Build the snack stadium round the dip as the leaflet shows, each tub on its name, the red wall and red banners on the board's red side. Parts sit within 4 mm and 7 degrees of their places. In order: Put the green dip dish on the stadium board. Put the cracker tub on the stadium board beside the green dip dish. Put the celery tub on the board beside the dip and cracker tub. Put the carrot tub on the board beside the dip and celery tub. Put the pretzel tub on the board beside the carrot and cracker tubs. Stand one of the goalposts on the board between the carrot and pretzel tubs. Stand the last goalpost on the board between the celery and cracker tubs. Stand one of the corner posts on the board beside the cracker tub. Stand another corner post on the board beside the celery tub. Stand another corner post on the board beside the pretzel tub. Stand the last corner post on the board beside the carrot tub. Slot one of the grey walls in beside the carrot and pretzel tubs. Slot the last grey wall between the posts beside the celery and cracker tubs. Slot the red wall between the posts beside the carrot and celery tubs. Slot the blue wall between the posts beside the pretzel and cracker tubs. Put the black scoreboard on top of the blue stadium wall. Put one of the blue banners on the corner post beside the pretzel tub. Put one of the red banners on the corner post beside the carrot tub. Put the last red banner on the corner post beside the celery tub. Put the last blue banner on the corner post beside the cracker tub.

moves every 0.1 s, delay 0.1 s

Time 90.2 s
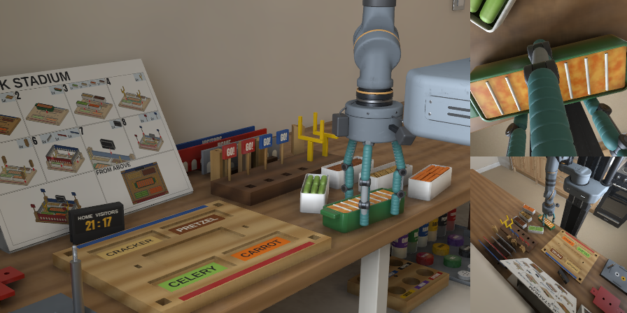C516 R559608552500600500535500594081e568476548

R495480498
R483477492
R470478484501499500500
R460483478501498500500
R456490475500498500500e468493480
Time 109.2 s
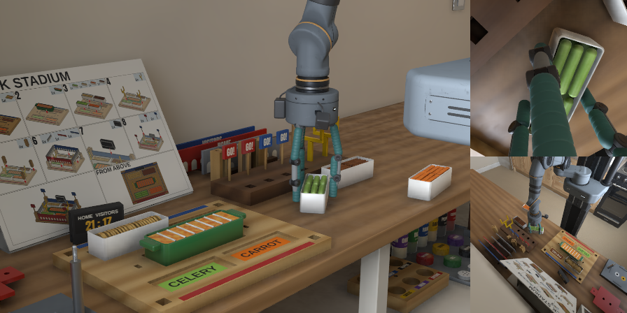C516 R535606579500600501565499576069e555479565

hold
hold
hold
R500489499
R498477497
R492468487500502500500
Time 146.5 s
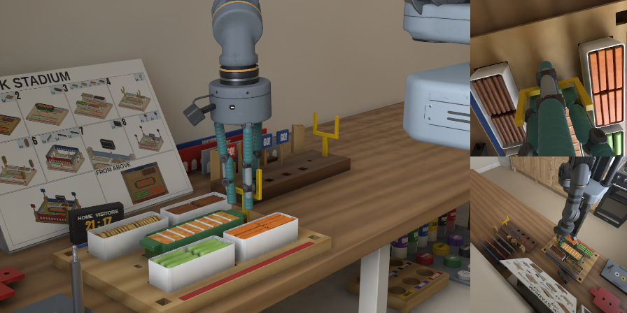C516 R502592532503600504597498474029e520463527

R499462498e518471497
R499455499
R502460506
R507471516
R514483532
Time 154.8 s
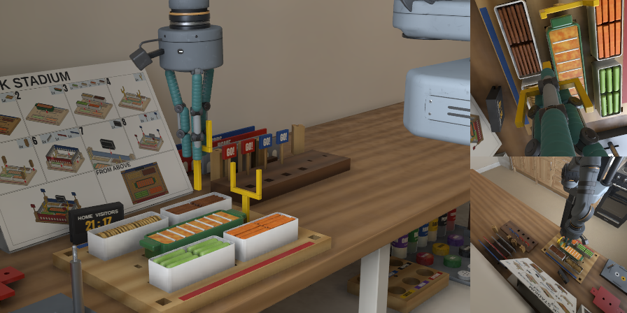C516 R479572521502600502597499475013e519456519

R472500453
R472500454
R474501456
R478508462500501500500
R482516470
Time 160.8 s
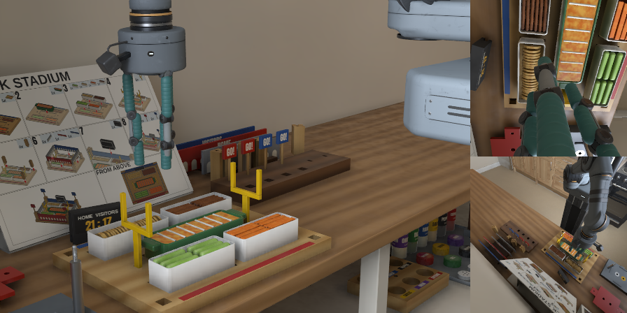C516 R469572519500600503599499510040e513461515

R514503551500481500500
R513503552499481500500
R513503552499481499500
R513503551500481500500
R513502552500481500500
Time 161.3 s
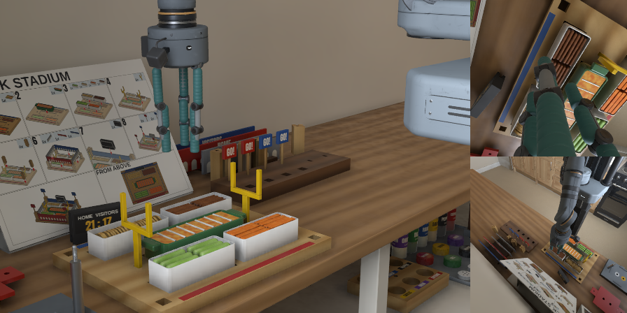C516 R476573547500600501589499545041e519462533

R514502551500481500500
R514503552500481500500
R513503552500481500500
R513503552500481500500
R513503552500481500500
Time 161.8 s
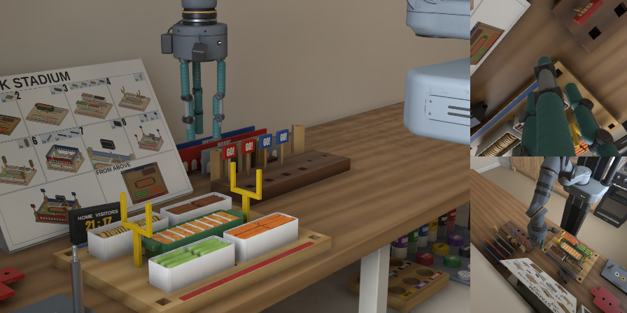C516 R484575579500600501565499576041e526467554

R513503551500481500500
R512506548500482500500
R509515537500486501500
R506524524500491501500
R503524512501495500500
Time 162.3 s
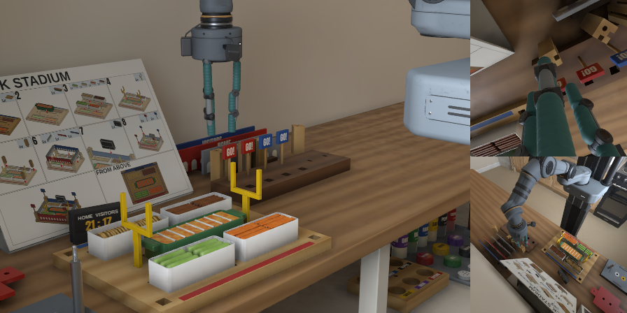C516 R490580600500600500543500590041e529476566

R500518504
R499509500
hold
R500500499
hold
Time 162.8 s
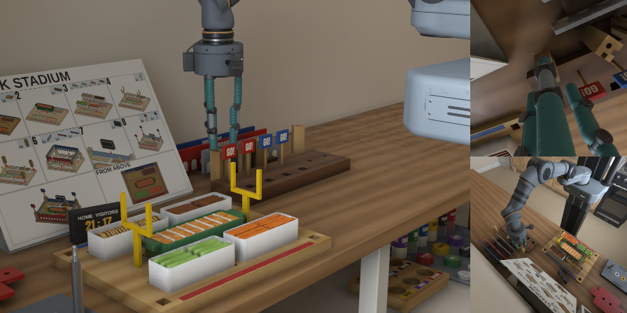C516 R490586602500600501540499592041e529482569

hold
hold
R501510501
R501520501
R500522501
R499517500
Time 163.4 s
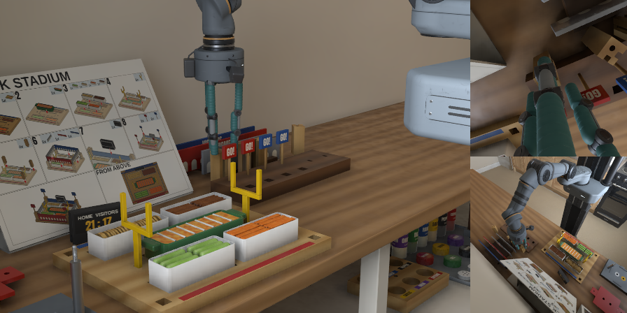C516 R491591602500600501540499592041e528485570

R500509500
hold
R500500500
R500500500500500500485
hold
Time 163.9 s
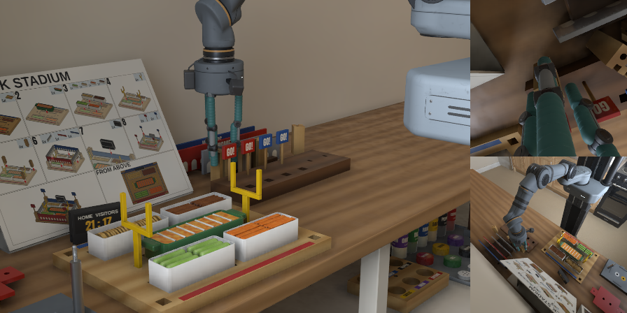C516 R491596602500600501540499592040e527488570

hold
hold
hold
hold
hold
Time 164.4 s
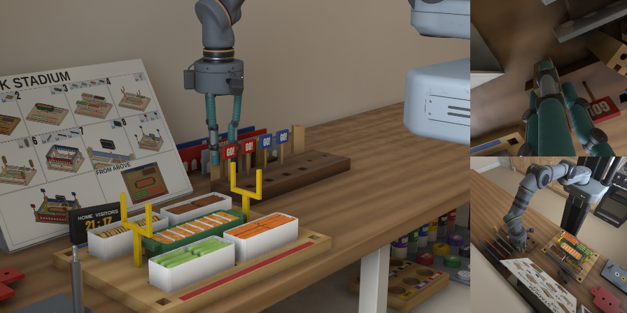C516 R490595602500600501540499592030e527488570

hold
R500488500
R499474499
R497462494
R494459487
R487470476499501499500
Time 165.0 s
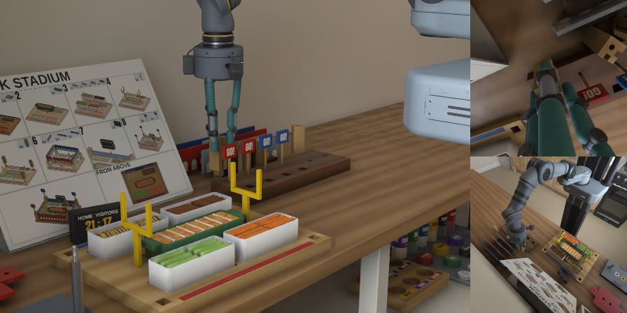C516 R489583601499600501540499592030e529478567

R480486466
R475497458500501499500
R473500453500502500500
R473500451
R473499452500501500500
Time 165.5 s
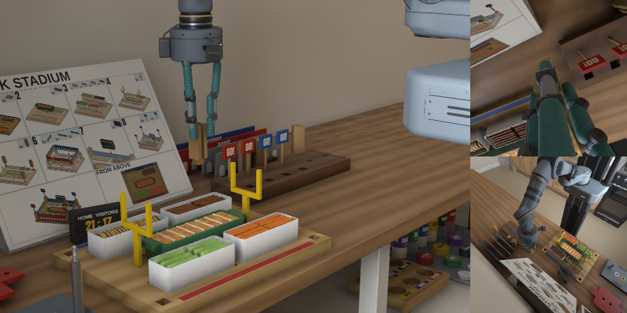C516 R479577582500600501542499591030e522473556

R473500453500501500500e484502472
R472500452499502500500
R473500452
R473500452500501501500
R473501451500502501500
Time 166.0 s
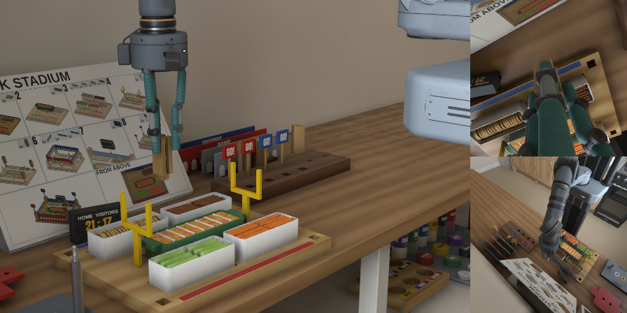C516 R464577556500600500545500589030e512474540

R473500452
R472500453500501500500
R472500453500501500500
R472500452500502501500
R473500452
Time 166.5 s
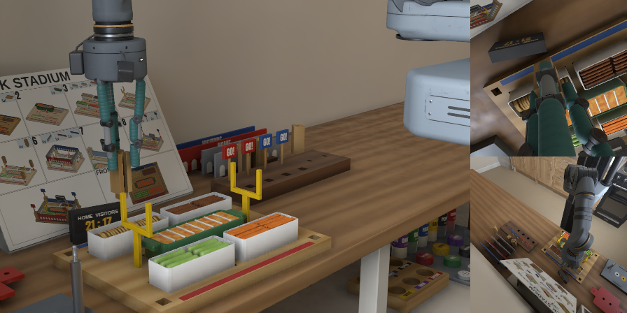C516 R448577527500600500547500588030e500480519

R474501455500501500500
R476504458500501500500
R481515468500501501500
R488524480
R494524492
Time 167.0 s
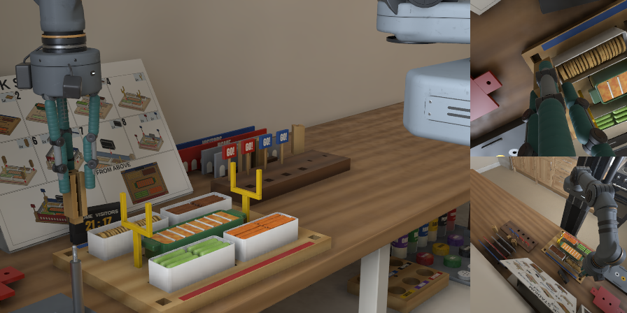C516 R436580506500600500549500587030e493490506

R497518498
R499509500
hold
hold
hold
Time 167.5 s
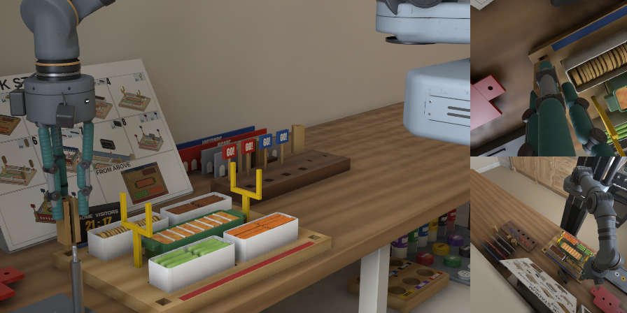C516 R435588504499600500550500587030e491496504

hold
hold
R500502501
R500505501
R500506501
R499505501
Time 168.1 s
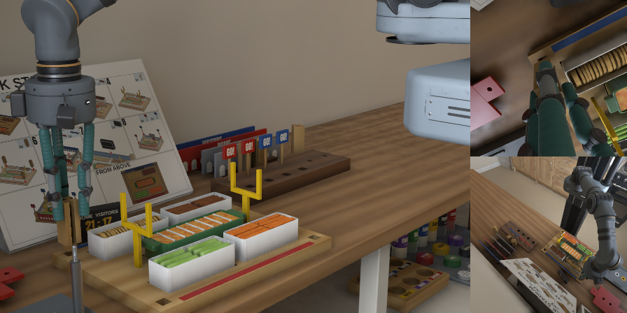C516 R435589504499600500549500587030e491497504

R500504501
R500504500
R500505500
R500505500
R500504500
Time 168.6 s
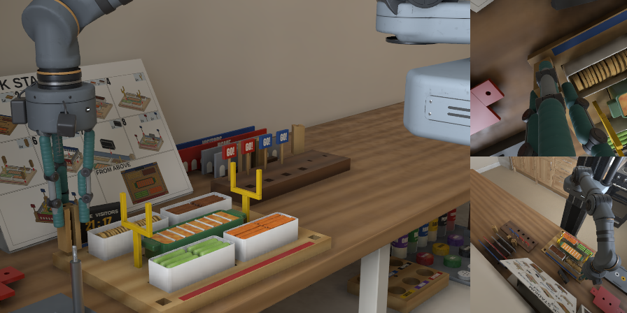C516 R435592504499600500549500587030e491499504

R500504500
R500504500
hold
R500500500
hold
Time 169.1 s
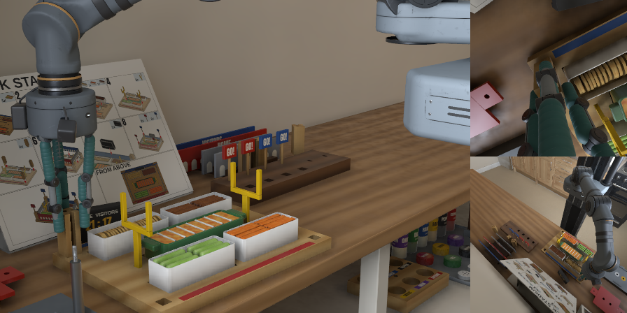C516 R435593504499600500550500587030e491501504

hold
hold
hold
hold
R500500500500500500510
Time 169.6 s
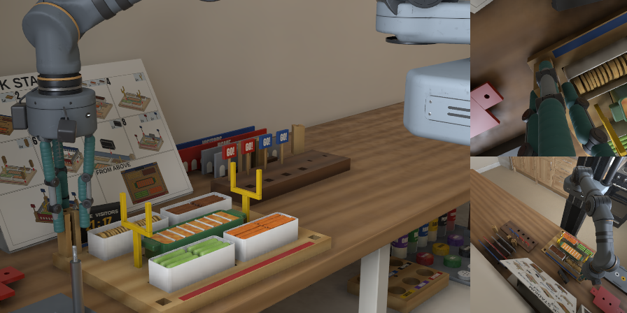C516 R435593504499600500550500587030e491500504

hold
hold
hold
hold
hold
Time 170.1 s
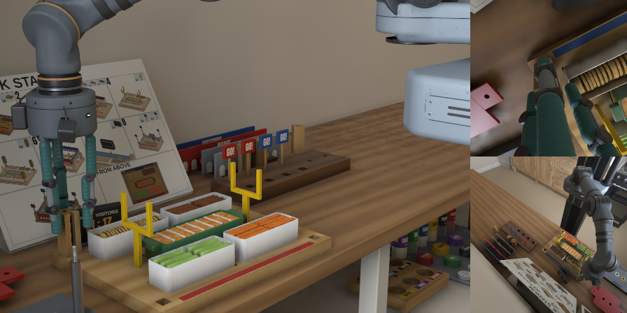C516 R435593504499600500550500587040e491500504

R500488499
R501474500501499500500
R503461504
R506457509500498500500
R513467519499496500500
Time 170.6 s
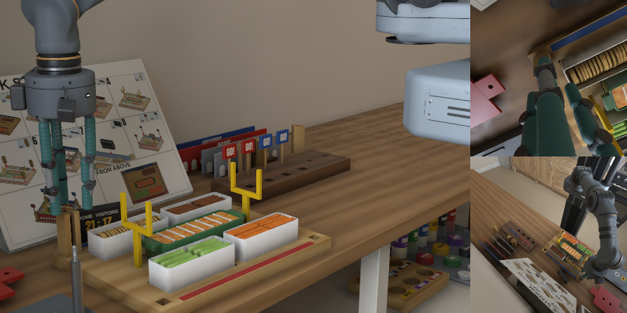C516 R435584505499600501549500587040e492493504

R520481531500493499500
R525493540500491499500
R528498545500490499500
R530500547500490499500
R529500546500490500500
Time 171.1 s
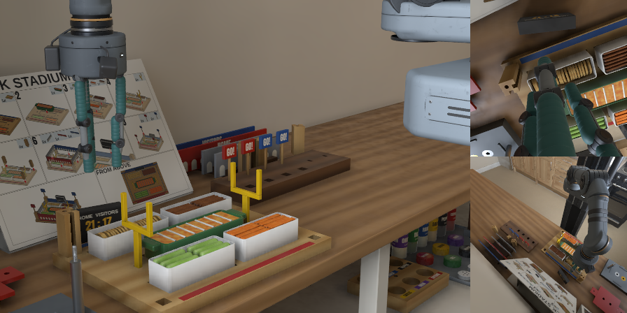C516 R447574525499600501535500594040e503475521

R529500546500490500500
R529500546500490499500
R529500547500490499500
R529500546500491499500
R529500546500491499500
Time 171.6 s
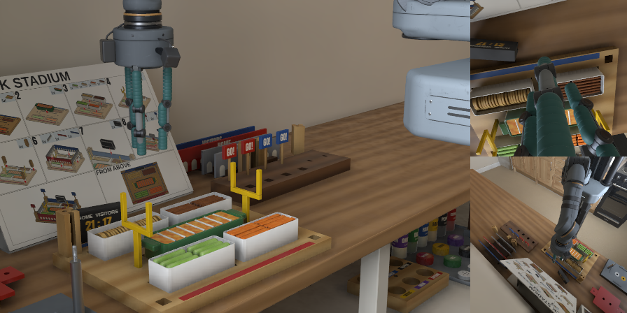C516 R462574548499600501518499598040e512470534

R529500546500490500500
R529500547500490500500
R529500547500490499500
R529500547500490499500
R528500546500490500500
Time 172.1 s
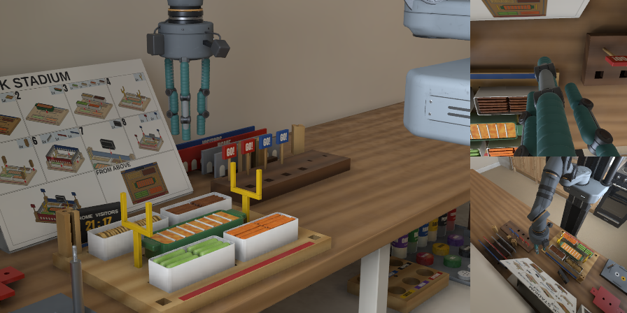C516 R478574573499600500499500600040e523468551

R529500546500490500500
R529500546500490500500
R529500547501490500500
R528500546501490500500
R528500547500490500500
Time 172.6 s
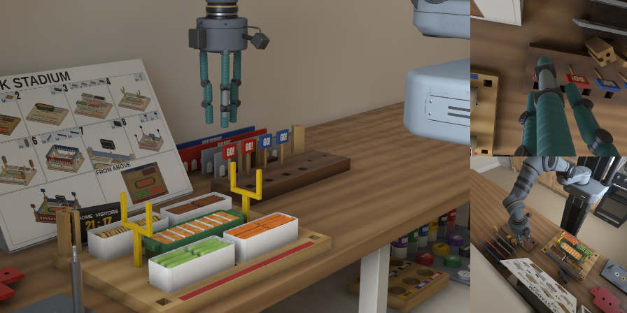C516 R494574599499600500480500598040e533471566

R528501546500490500500
R526503543501490500500
R523507538501491500500
R517519527501494500500
R510528516501497500500
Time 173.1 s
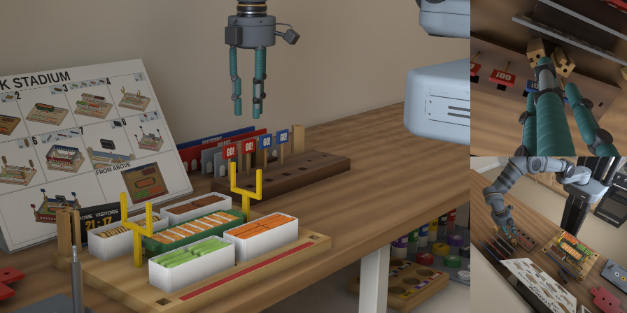C516 R508575623499600500462500593040e543480580

R503527507
R500519502
R499509500
R500502500500500500500
hold
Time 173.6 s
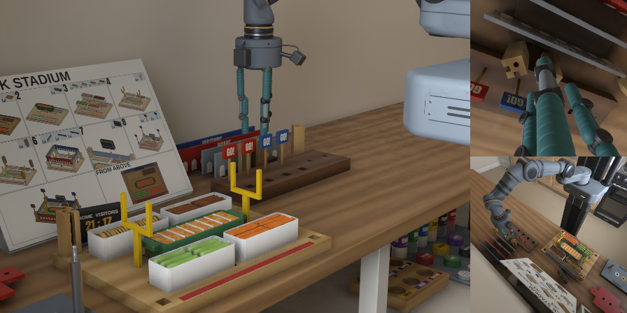C516 R511586627499600501460499592040e543488583

hold
R499500499
hold
hold
hold
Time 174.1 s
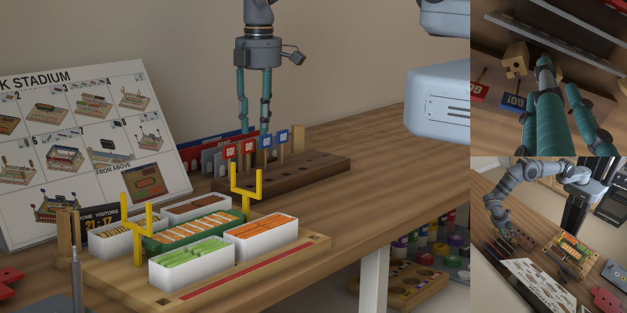C516 R511586627499600500460499591040e543488583

R500510500
R500520500501500499500
R500522501
R500518501
R500510500
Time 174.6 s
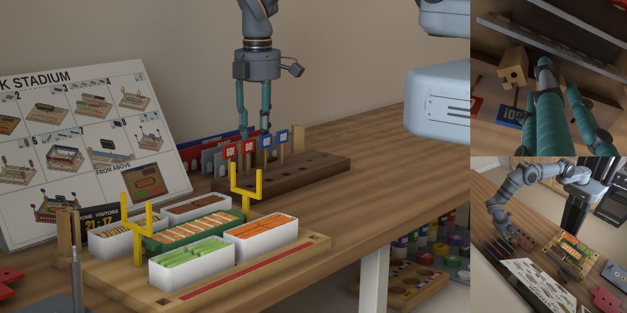C516 R511595627501600501460499591040e542494584

R500503500
hold
R500500500500500500485
hold
hold
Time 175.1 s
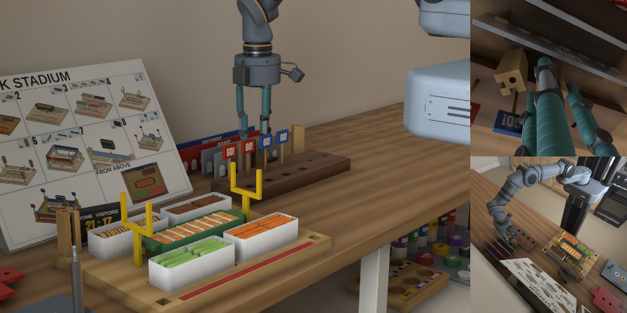C516 R511596627500600501460499591038e542494584

hold
hold
hold
hold
hold
R500487500
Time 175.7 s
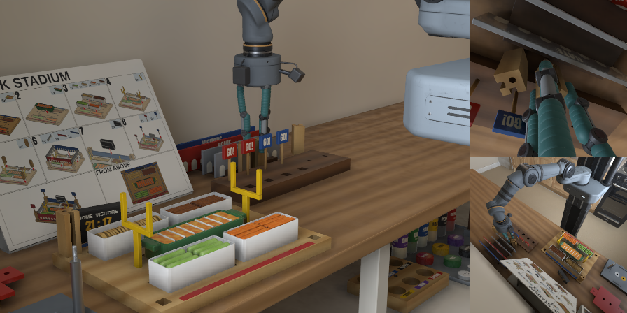C516 R511596627500600501460499591030e542494584

R500473500
R500458497
R499450494499501500500
R497446488499503500500
R496449481499505499500
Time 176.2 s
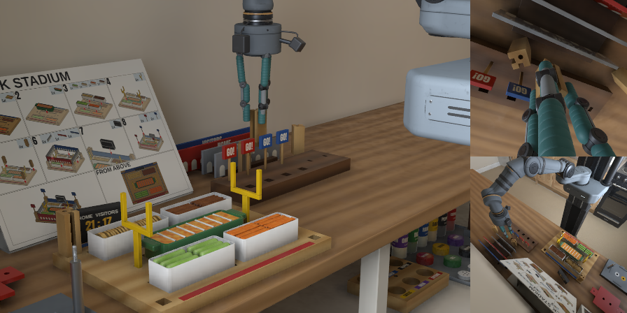C516 R510573625499600501462498592030e544478580

R494458469499508499500
R491469458499510499500e502466473
R489483450500512499500
R489495446499514500500
R488500445499514500500
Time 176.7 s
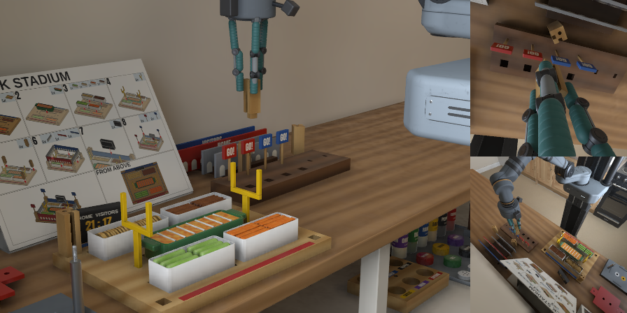C516 R506559602500600502481498598030e544460565

R487500446499514500500
R488500445499514500500
R489500445499514500500
R488500446499514500500
R488500446499514499500
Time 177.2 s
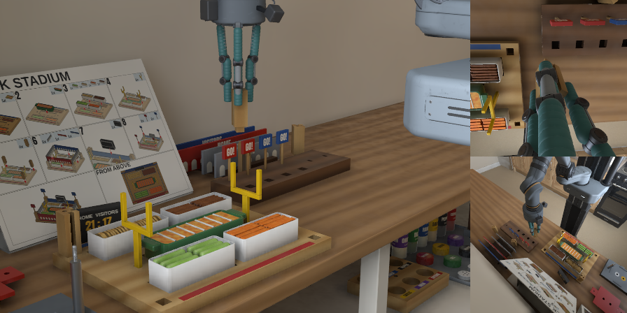C516 R499559572499600501507499600030e541451548

R488500446499514499500
R488500445500514500500
R488500445500515500500
R488499446500514500500
R488500446499514500500
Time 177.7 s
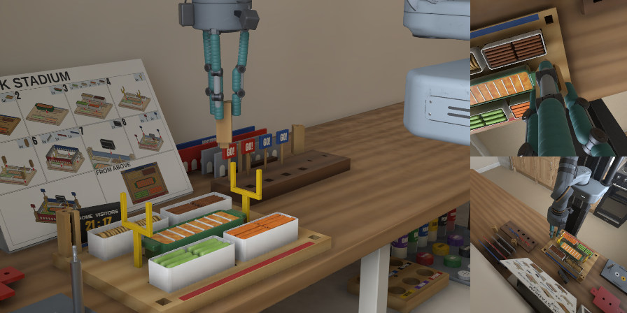C516 R493559545500600501531499595030e537448535

R488500446499514500500
R488500446499514500500
R488500446500514500500
R488500445500514500500
R488500446500514501500
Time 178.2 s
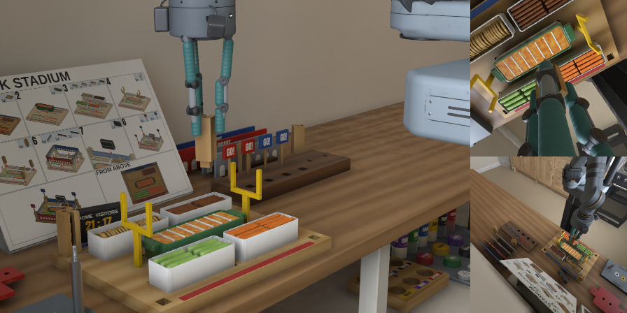C516 R486559515500600501555499584030e530446517

R488500447499514501500
R488500446499514500500
R488500446499515500500
R487502446500514501500
R488510449500513501500
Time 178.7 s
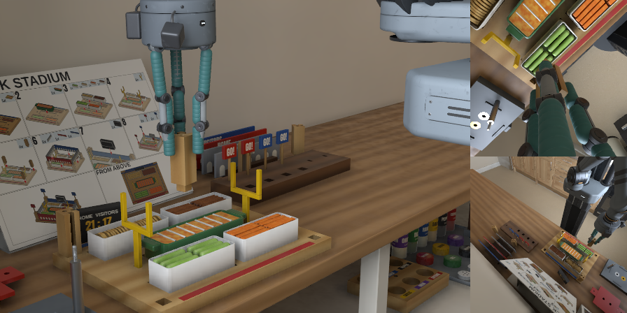C516 R480560485500600501576500565030e524448499

R490520453500512500500
R492534464499510500500
R494545476499507501500e479529481
R496546487
R499541495499501501500
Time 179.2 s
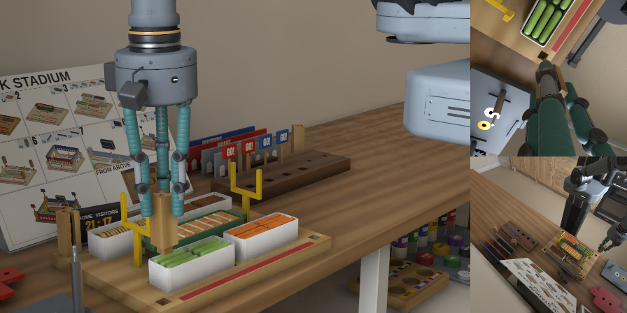C516 R475579465501600501586499551030e511462481

R499530499499501501500
R500520500
R500510501
hold
hold
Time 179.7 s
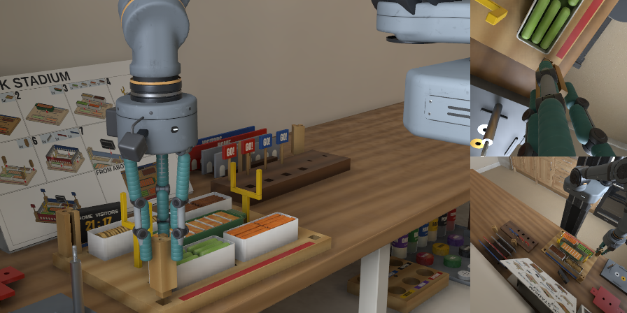C516 R475588464500600500587500550030e508468479

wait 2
R500501500
R500503500500499500500
R500505499501498500500
R500505499
R500505500
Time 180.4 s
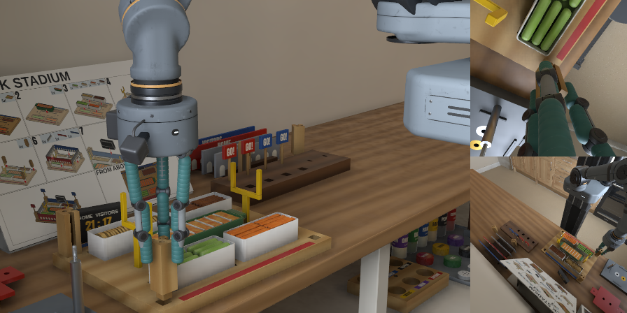C516 R475590464500600501586500552030e507470478

R499505500
R499504500
R500504500
R500504500
R500504500
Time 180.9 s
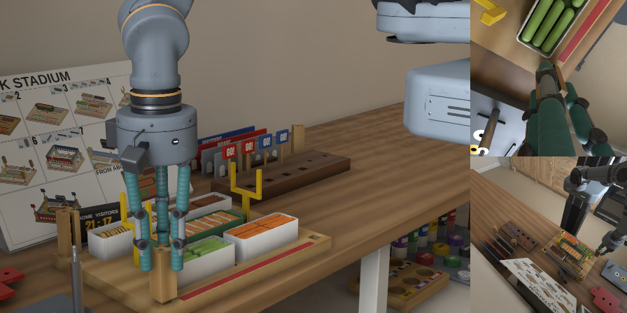C516 R475592464500600501586500552030e506471478

R500505500
hold
hold
R500500500
hold
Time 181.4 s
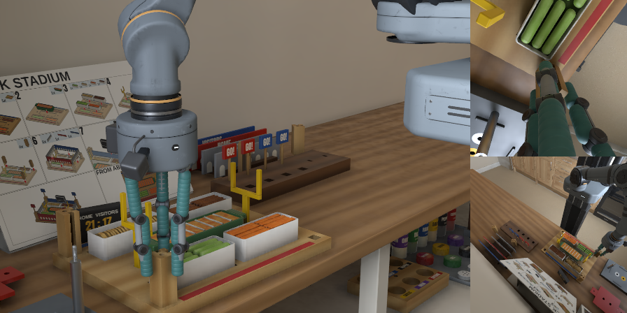C516 R475594464500600501586500552030e506472478

hold
hold
hold
hold
hold
R500500500500500500513
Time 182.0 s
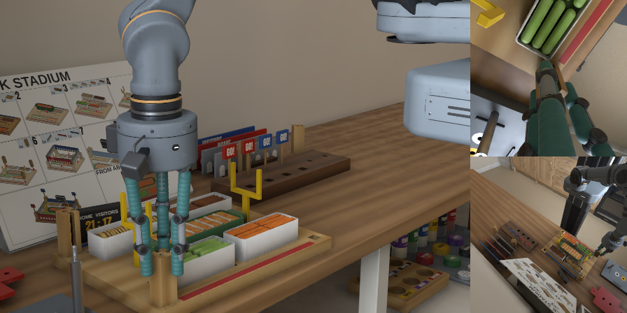C516 R475594464500600501586500552030e506472478

hold
hold
hold
hold
hold
hold
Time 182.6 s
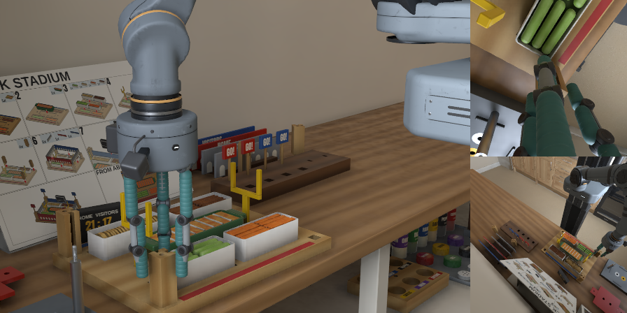C516 R475594464500600501586500552043e506472478

hold
R500488500
R500475501500499500497
R500464507500498500500
R501460515500496500500
R500467531500492500500
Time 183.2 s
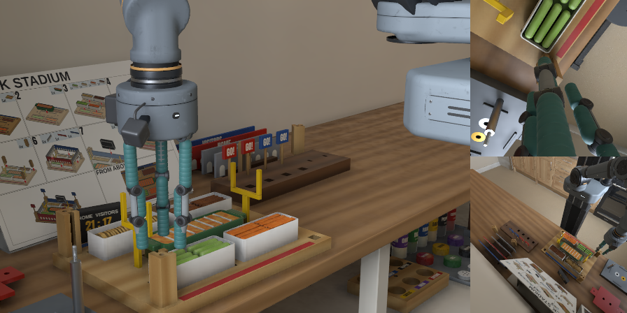C516 R475580467499600501584501555040e511462482

R500479545500488499500
R499490552500486499500
R499497554500485499500
R499500554500485499500
R499501553500486500500
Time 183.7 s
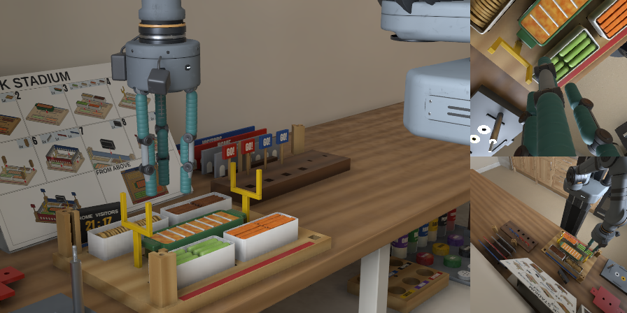C516 R474574491499600500569500572040e514457498

R499500554500486500500
R500500554500485500500
R499500554500485500500
R499500552501485500500
R499500553501485500500
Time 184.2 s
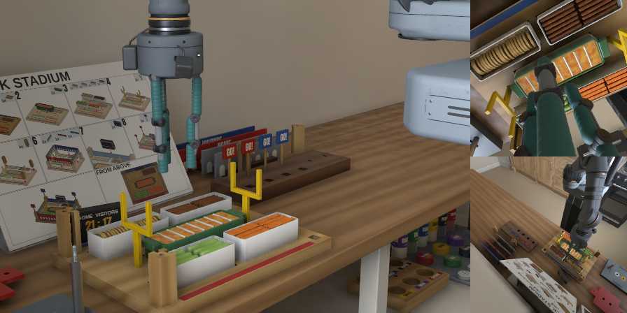C516 R474574524499600500544500590040e516459521

R499500553500486500500
R499500554500486500500
R499500554500485500500
R499500554500485500500
R499500553501485500500
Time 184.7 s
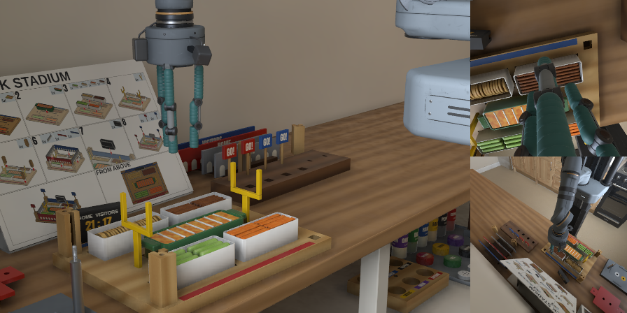C516 R474574550500600500521500598040e518463535

R499500554501485500500
R499500553500485500500
R499501550500486501500
R499501545501488501500
R499500535501490501500
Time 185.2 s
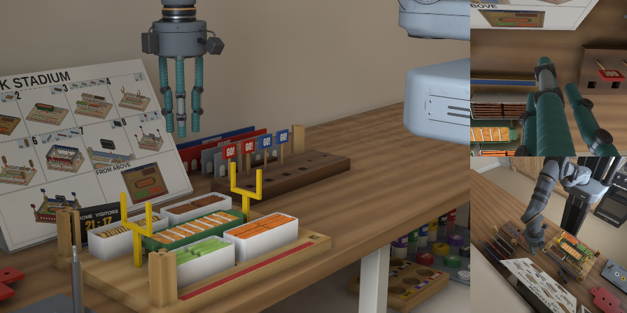C516 R473574579500600499494501600040e519472552

R499500524501493500500
R499500513501496500500
hold
hold
hold
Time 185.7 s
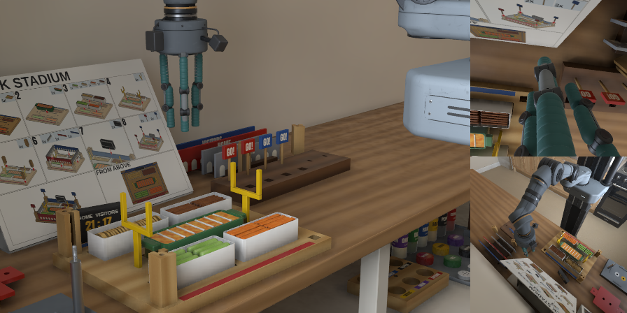C516 R473574588500600500485500599040e519478558

B500496500
B500486500
B501471500
B502457500
B501447500
